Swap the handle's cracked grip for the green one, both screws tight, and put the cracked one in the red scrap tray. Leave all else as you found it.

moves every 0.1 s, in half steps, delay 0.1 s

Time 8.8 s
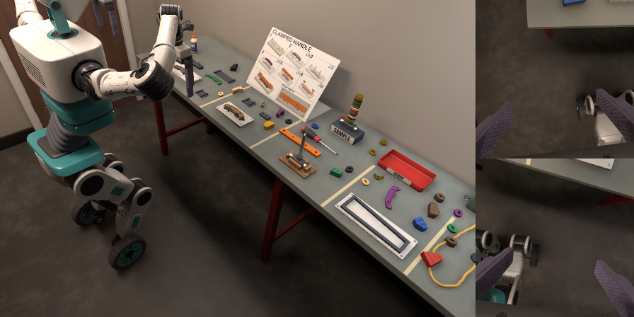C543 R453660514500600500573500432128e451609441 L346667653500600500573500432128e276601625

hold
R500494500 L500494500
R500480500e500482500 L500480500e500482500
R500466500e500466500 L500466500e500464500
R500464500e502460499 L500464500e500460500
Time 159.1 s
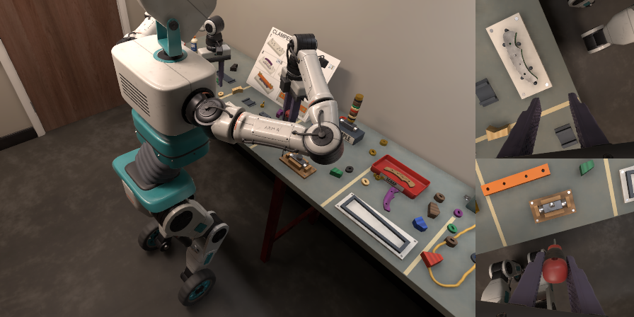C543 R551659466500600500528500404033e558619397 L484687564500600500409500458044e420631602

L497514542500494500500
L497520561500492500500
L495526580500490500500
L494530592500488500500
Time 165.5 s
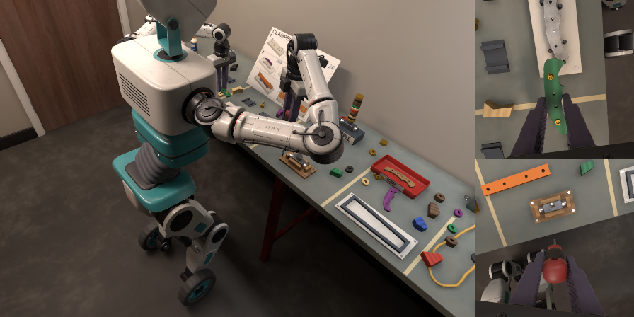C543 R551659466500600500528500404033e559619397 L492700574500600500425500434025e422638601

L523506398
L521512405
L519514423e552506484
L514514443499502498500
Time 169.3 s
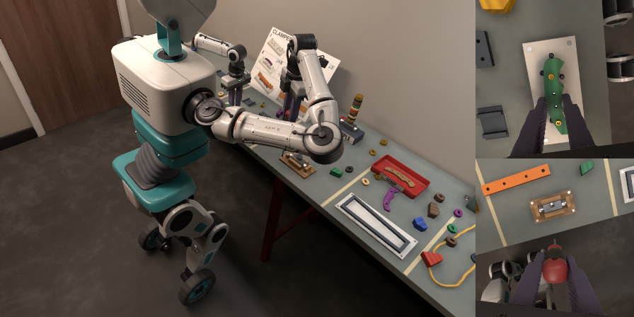C543 R551659466500600500528500404033e559619397 L507711556500600500423500436025e442644595

hold
hold
L500498500
L500492500
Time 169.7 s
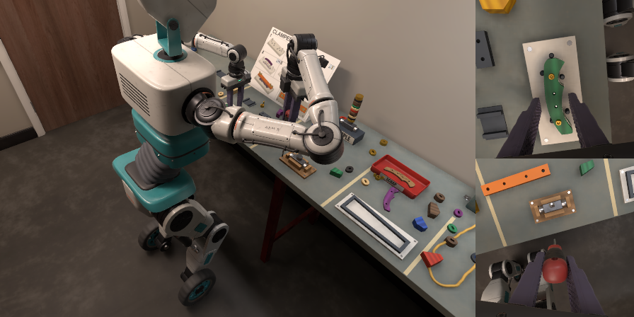C543 R551659466500600500528500404033e559619397 L507711556500600500423500436044e443644595

L500480500
L500466500
L500452500
L500446500
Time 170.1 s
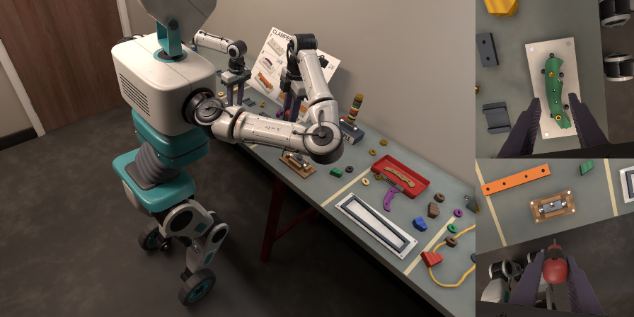C543 R551659466500600500528500404033e559619397 L507705556500600500423500436044e443642595

L500452500
L500464500
L500478500
Le498488501
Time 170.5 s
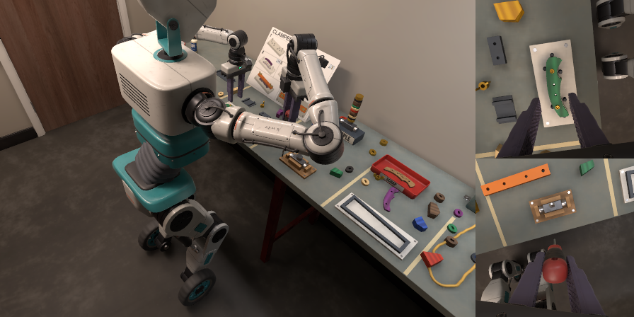C543 R551659466500600500528500404033e559619397 L507696556500600500423500436044e443637595

hold
hold
hold
B500500504
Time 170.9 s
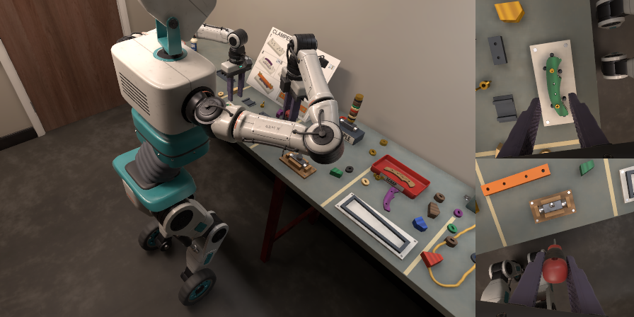C543 R551659466500600500528500404033e558618397 L507695556500600500423500436044e443636595

B500500516
B500500526
B500500526
B500500515
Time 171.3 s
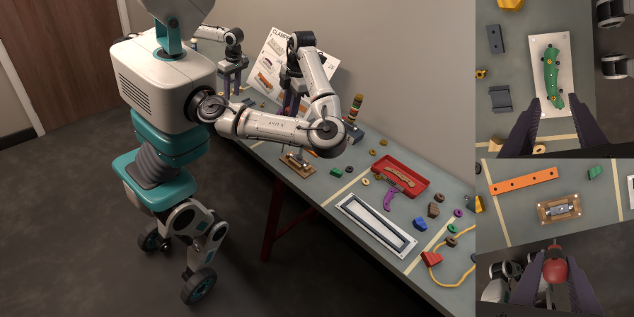C543 R551659472500600500533500406033e562618402 L502695560500600500427500432044e438636595

hold
hold
hold
L500500500
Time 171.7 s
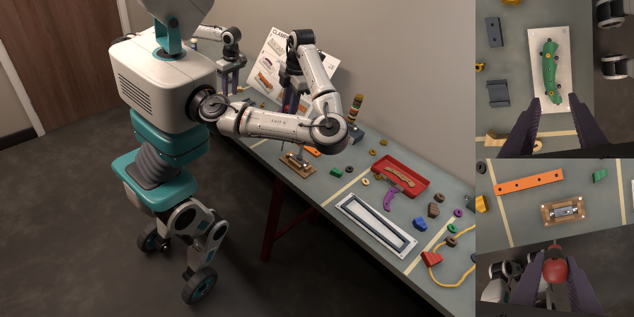C543 R551659474500600500534500406033e563618405 L501695561500600500428500431044e434636595

hold
hold
R495500510500502500500 L495502504496498495540
R490500522 L491506508489498491540
R478500542500506500500 L480514514483496483540
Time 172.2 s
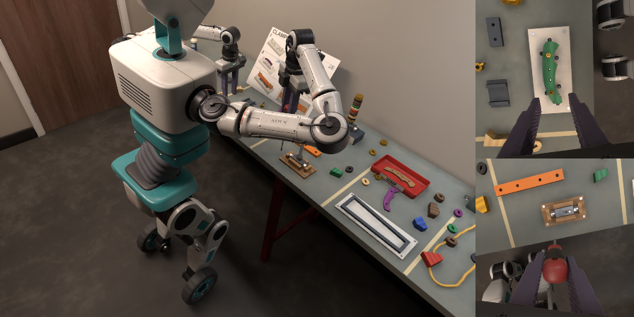C543 R550659476500600500533500406033e564617407 L500696561503600496429500430056e431637596

R470500560500508500500 L473518521476492476534
R462500578500510500500 L465522527467490468500
R455500589501512502500e514466593 L462522530463490463500
R453502593501514502500e507464600 L464520528467492465500
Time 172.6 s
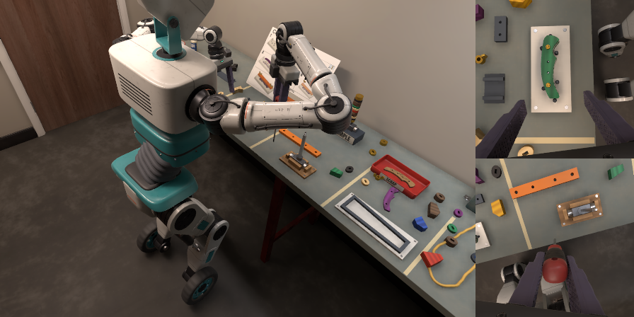C543 R543659489500600499527499404033e567613419 L494700566523595478433499426090e410643599

R453502593502514499500e501468599 L470514526474492470500
R456502593502512499500e494474600 L479510518482494479500
R455500594503512500500e487478598 L486506512490496488500
R455500594503514500500e480480596 L495502507495498494500
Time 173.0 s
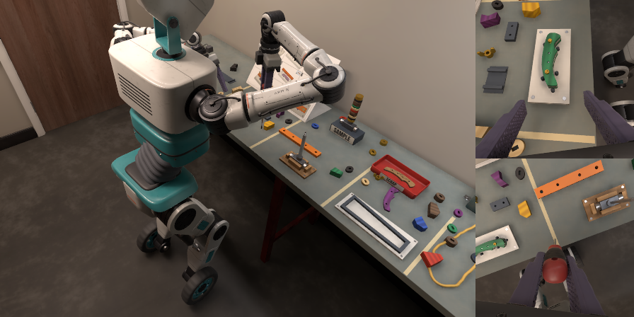C543 R532659510501600499517499402033e567606442 L488703571543583465437500423090e385646595

R453502593503514500500e473484594
R455502594503512500500e466488592
R456502593503512500500e461490589
R458504586503512500500e458492581
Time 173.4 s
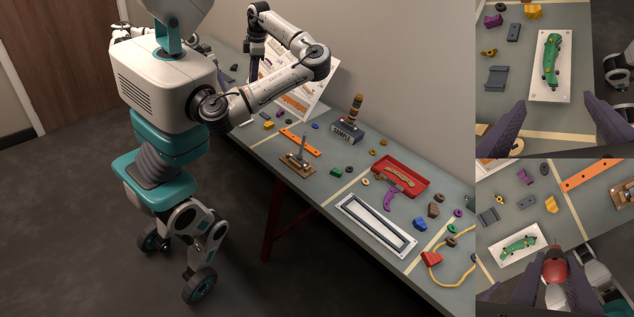C543 R520660533500600499506499400033e558602469 L488703571545582464437500422090e382646594

R463506579503512500500
R471510562503508500500
R481514543503506500500
R491514523
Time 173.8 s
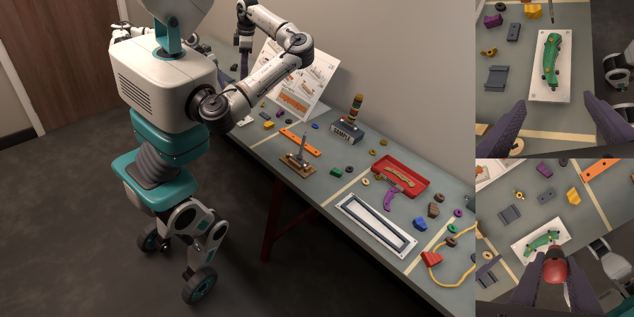C543 R513662547500600500499500400033e551602482 L488703571544582464437500422090e383646594

R497510508
R500504503500500500500
hold
hold
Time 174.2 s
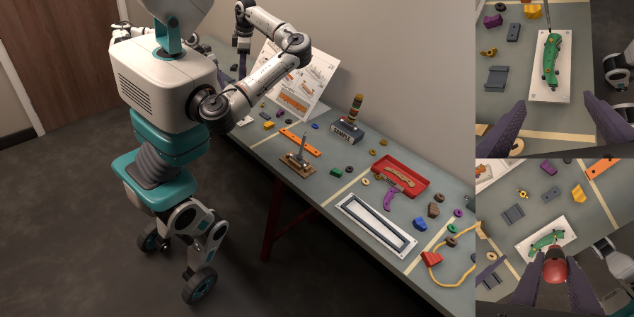C543 R513664548500600500498500400033e550603483 L488703571544582464437500422090e383646594

hold
R503500500500474500500
R503502500500446500500
R502504499500426500500
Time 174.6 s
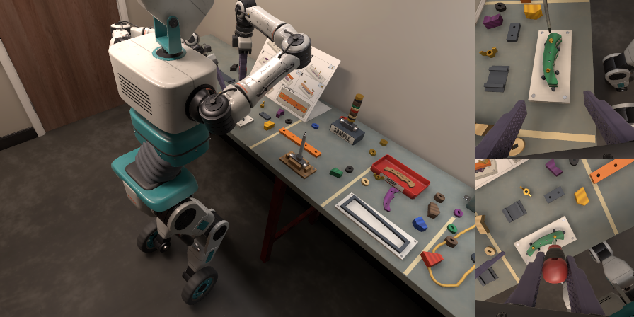C543 R513664548500600500518500402033e551604483 L488703571544582464437500422090e383646594

R500504497500412500500
R502504499500404500500
R502504499500402500500e503512503
R502504499499404498500
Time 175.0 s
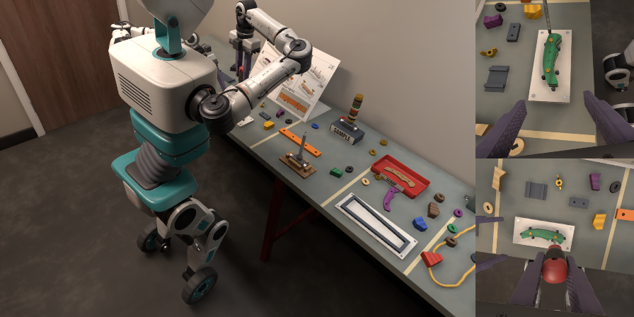C543 R513665548500600500578500438033e552608484 L488703571544582464437500422090e383646594

R502502499499406498500
R502502499500420500500
R502502499500438500500
R500502500500464500500
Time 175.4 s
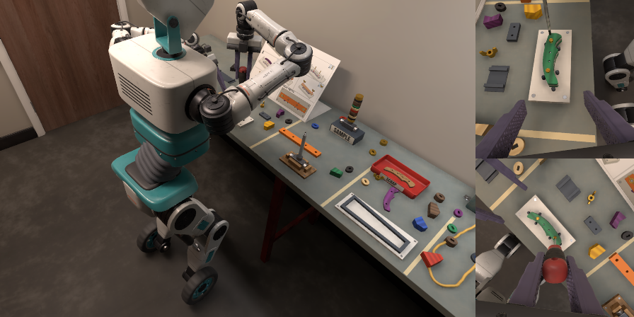C543 R514666547500600500599500488033e552610484 L488703571544582464437500422090e383646594

hold
R500500500
hold
hold
R500504500
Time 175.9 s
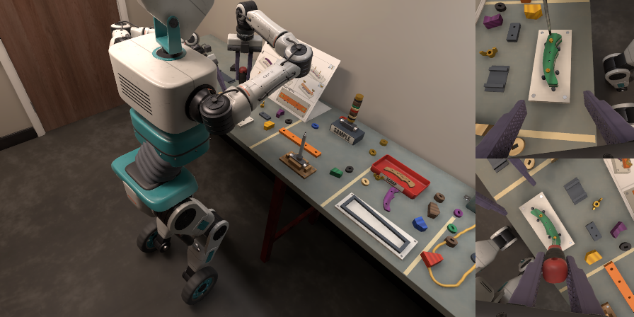C543 R514666547500600500600500498033e552611484 L488703571544582464437500422090e383646594

R500510500
R500512500
R501512502
R501510502
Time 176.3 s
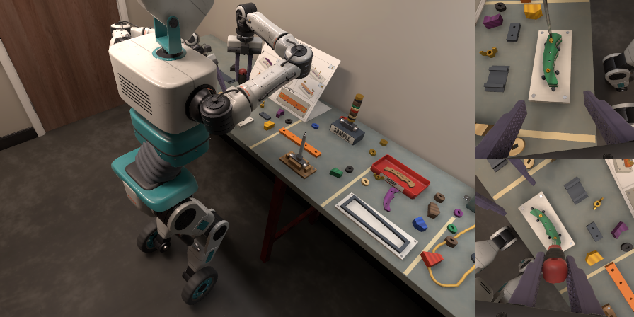C543 R514668547500600500600500498033e553612484 L488703571544582464437500422090e383646594

R500510500
R499510498
R500508500500506500500
R500506500500536500500
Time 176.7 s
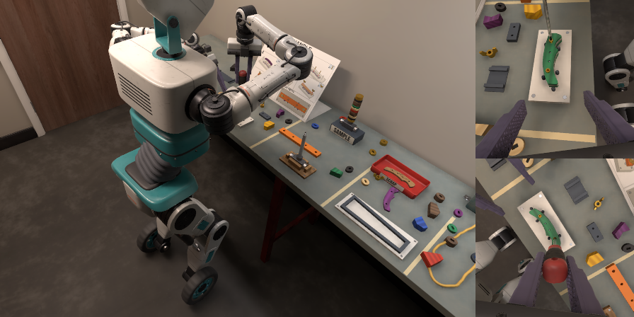C543 R514670547500600500600500498033e553613484 L488703571545582464437500422090e383646594

R498506501500568500500
R498506501500592500500e497486497
R498504501500604500500
R498504501500608500500 L500500500
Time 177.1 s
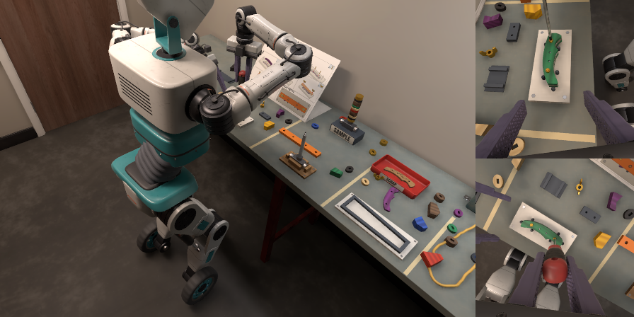C543 R513670547500600500584500446033e553611484 L488703571544582464437500422090e383646594

R498504501500610500500
R500504503500610500500
R501504502500610500500e496480495
R501504502500610500500
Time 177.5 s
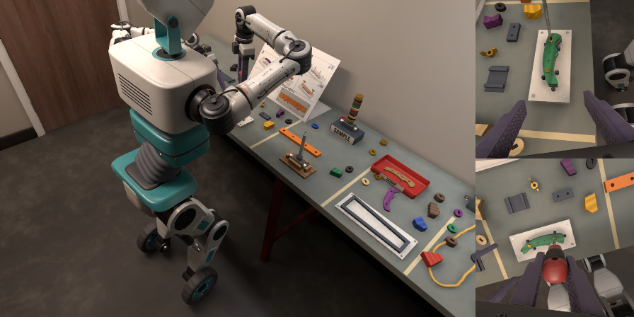C543 R513670548500600500506500400033e552607484 L488703571545582464437500422090e383646594

R501504502500610500500
R501504502500610500500
R501504502500610500500
R501504502499610498500e490478498
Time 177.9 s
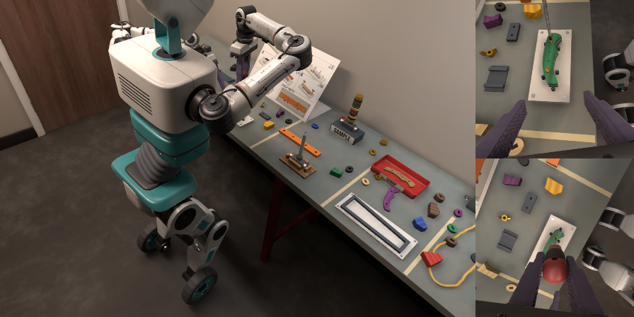C543 R514670548499600500438500421033e551604483 L488703571544582464437500422090e383646594

R501504502499610498500
R500504500500610500500
R502504499500608500500
R502504499500608500500e488474495
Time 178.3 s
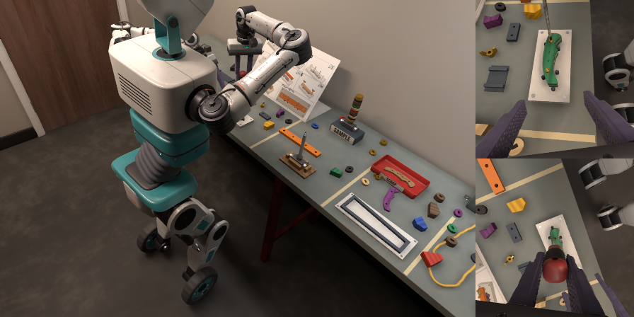C543 R514670548500600500400500493033e549600482 L488703571544582464437500422090e383646594

R502504499500610500500
R500504500499610498500
R500504500499610498500
R500504497500610500500
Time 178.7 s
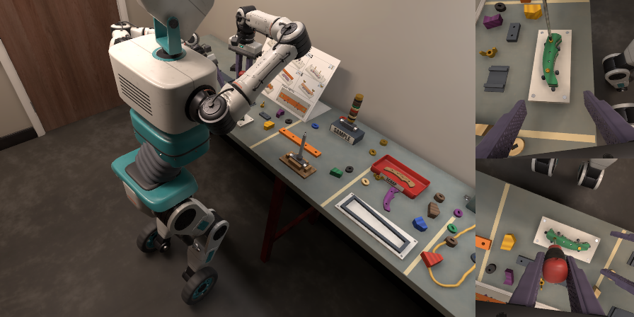C543 R514670548500600500427500569033e547594481 L488703571545582464437500422090e383646594

R500504497500608500500
R500504497500598500500e482472497
R499504498500582500500
R500502500
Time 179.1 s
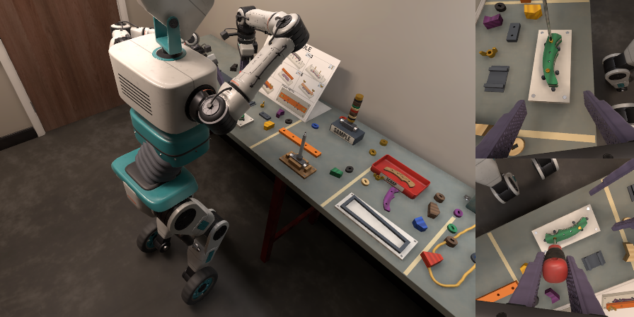C543 R514670548500600500495500600033e543589480 L488703571545582464437500422090e383646594

R498500501500500500500
R500494500500490500500
R500490500500490500500
R500490500500468500500
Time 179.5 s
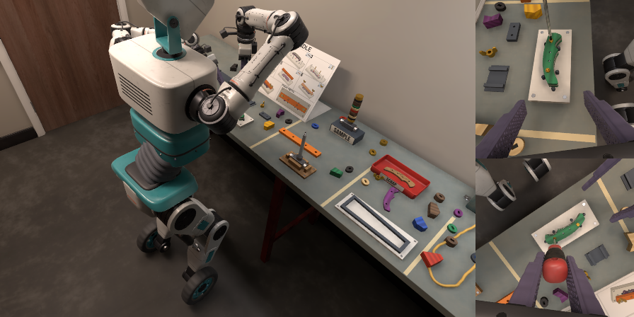C543 R514670548500600500501500600033e542587480 L488703571544582464437500422090e383646594

R498496501500440500500
R500500503500414500500
R500500503500398500500
R498500501500394500500
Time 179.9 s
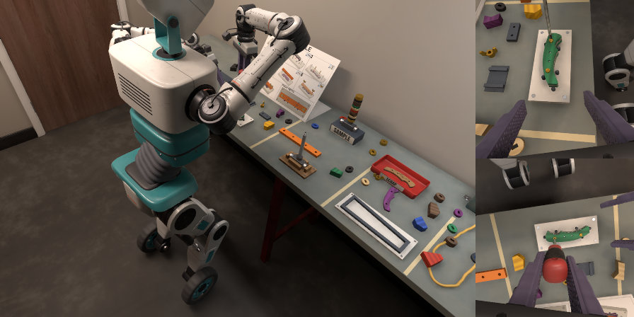C543 R514669548500600500451500587033e544590480 L488703571544582464437500422090e383646594

R498500501500392500500
R498500501500392500500e510520505
R498500501500392500500
R497498500500392500500
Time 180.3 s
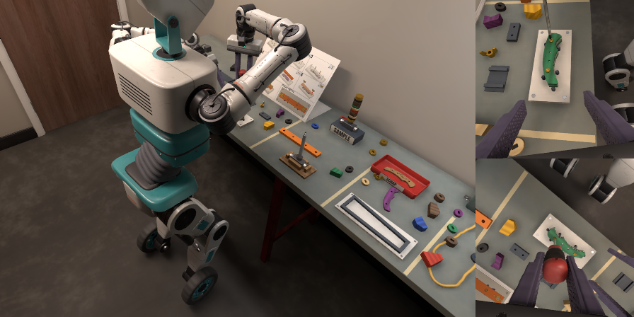C543 R514669548500600500401500513033e548597482 L488703571545582464437500422090e383646594

R499500498500392500500
R499500498500392500500
R497500500498392501500
R499500498498392501500e504516505
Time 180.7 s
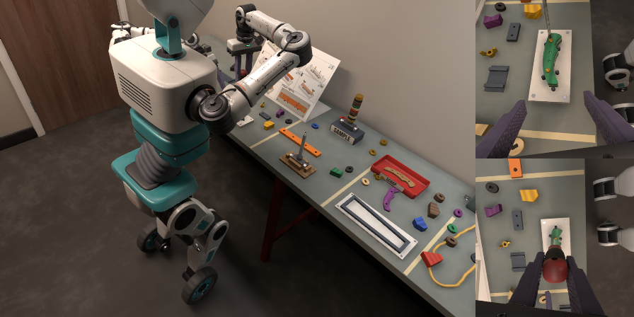C543 R514669548500600500417500444033e550601482 L488703571544582464437500422090e383646594

R499500498500392500500
R499500498502392499500
R499500498500390500500
R500500497498390501500
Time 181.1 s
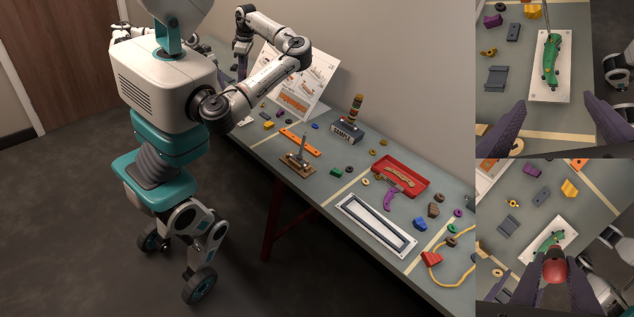C543 R513669548500600500485500401033e551605483 L488703571545582464437500422090e383646594

R502500499500392500500
R502500499500392500500
R500500497499392498500e501508502
R502500499500392500500
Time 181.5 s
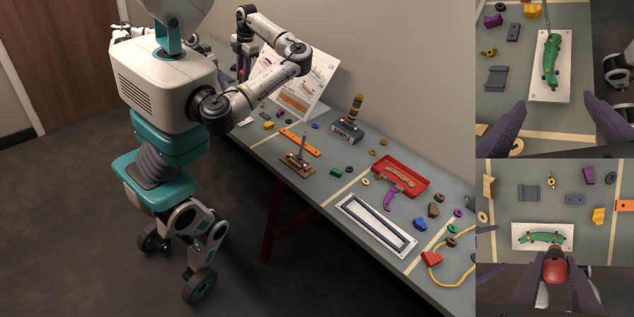C543 R514669547500600500571500429033e552610484 L488703571544582464437500422090e383646594

R502498499500394500500
R502500499500406500500
R500500500502424499500
R500500500502458499500
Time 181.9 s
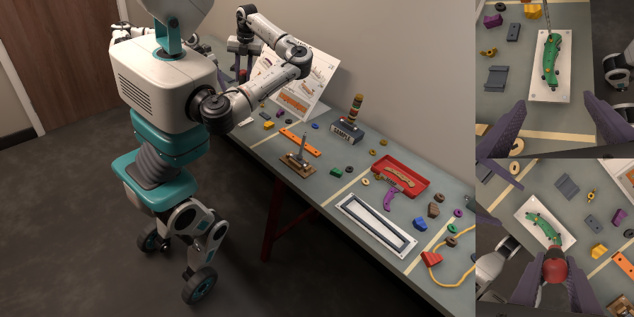C543 R514669547500600500599500486033e553613484 L488703571544582464437500422090e383646594

R500500500500486500500
hold
hold
R500502500
R500506500
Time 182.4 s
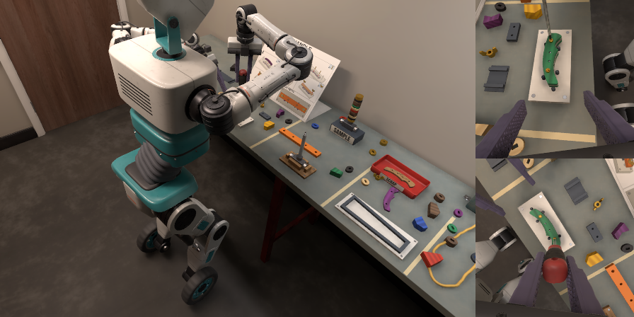C543 R514669547500600500600500498033e553614484 L488703571544582464437500422090e383646594

R500510500
R500508500500506500500
R498506501500536500500
R498504501500570500500
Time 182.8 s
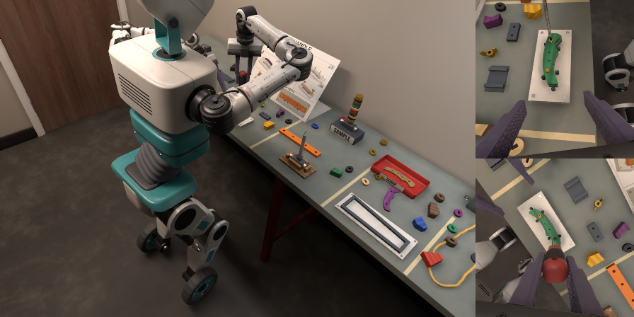C543 R514670547500600500600500493033e553614484 L488703571545582464437500422090e383646594

R498504501500592500500
R498504501500604500500e497484497
R498504501500608500500
R500504503500610500500
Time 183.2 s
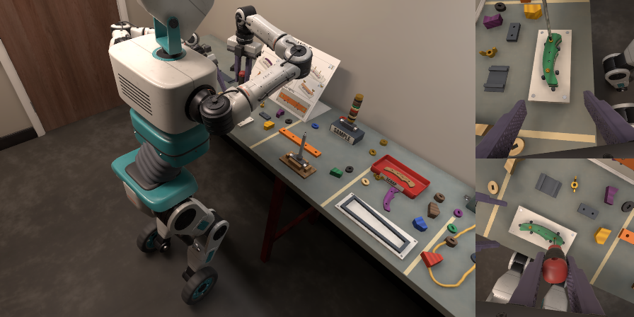C543 R513670547500600500578500438033e553612484 L488703571544582464437500422090e383646594

R501504502500610500500
R501504502500610500500
R501504502502610499500e496480495
R500504500502610499500
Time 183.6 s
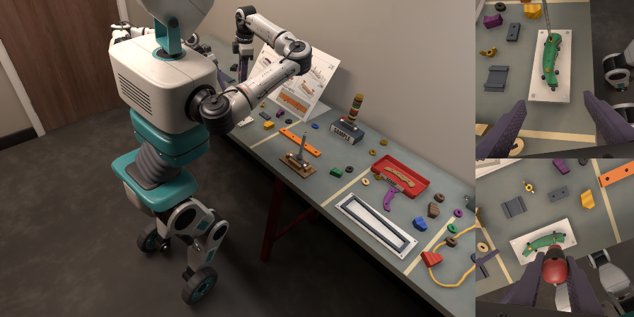C543 R513670548500600500496500400033e552607484 L488703571544582464437500422090e383646594

R501504502500610500500
R501504502500610500500
R501504502500610500500e492478497
R501504502500610500500
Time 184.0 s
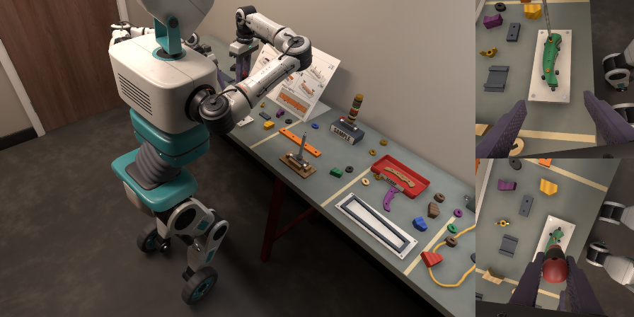C543 R514670548500600500423500436033e550603483 L488703571544582464437500422090e383646594

R501504502500610500500
R502504499500610500500
R502504499500610500500
R502504499500608500500e487474498
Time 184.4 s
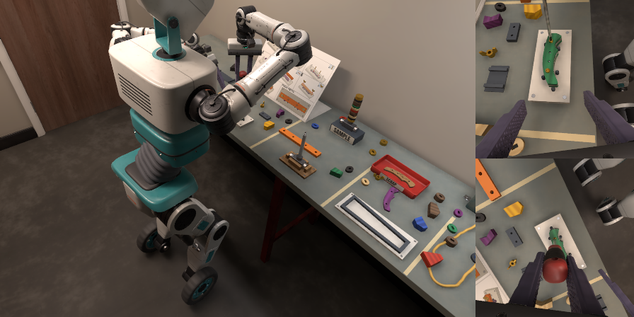C543 R514670548500600500400500503033e549600482 L488703571545582464437500422090e383646594

R500504500500608500500
R500504500500610500500
R500504500500610500500
R502504499500608500500
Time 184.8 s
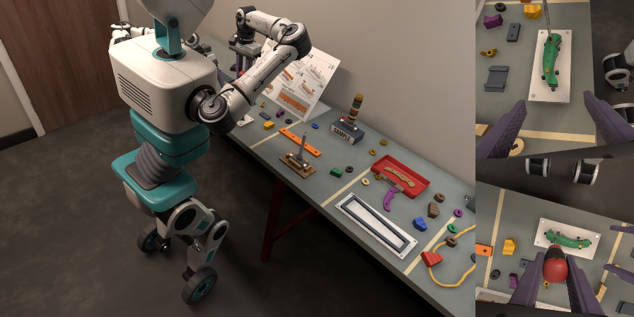C543 R514670548500600500443500582033e546593481 L488703571545582464437500422090e383646594

R499504498500598500500
R499504498500582500500
R500502500
R500500500500500500500e496494498
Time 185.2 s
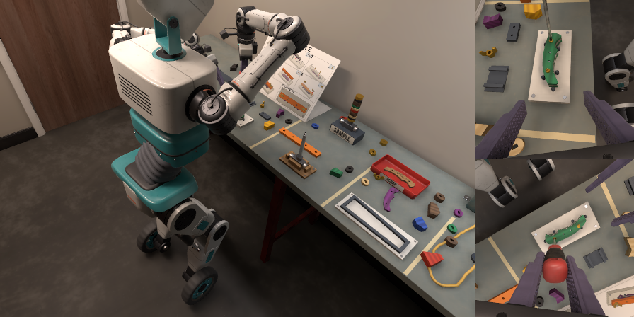C543 R514670548500600500506500600033e544590480 L488703571545582464437500422090e383646594

R500494500500490500500
R500490500500490500500
R498490501500468500500
R498496501500440500500
